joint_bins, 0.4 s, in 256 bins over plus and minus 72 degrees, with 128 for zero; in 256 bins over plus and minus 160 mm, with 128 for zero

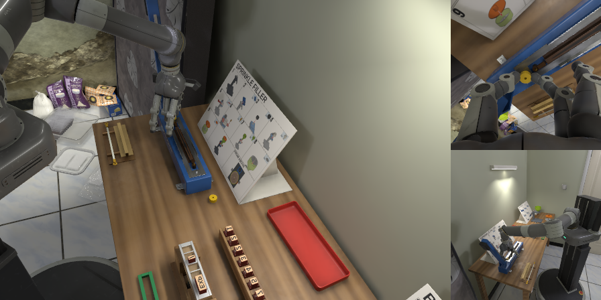R joints -39 82 -71 98 61 83 89, 617 -77 98, 0 0 -100, -98 -18 0, 19, tips 0 -23 177, 30 97 175, 0 19 178, -30 96 176. Torso joints 860. Base. Camera -217 -700 868, 67 32 -67, 48 -88 6

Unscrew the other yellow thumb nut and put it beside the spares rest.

127 134 124 127 131 134 157 47 128 120 129 128 129 129 128 137 129 128 128 128 129 128 128 128
